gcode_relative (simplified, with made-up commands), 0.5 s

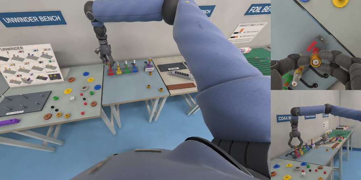R 838 86 107, 0 1 -100, 79 61 1, 15, tips 0 -22 159, 15 15 160, -15 15 159. Base. Camera 133 -17 565, 63 -12 -77, -18 -98 0

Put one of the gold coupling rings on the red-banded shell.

G91 G1 X-0.2 Y-0.3 Z-0.1 A-0.1 B0.2 C-20.7 S0.2
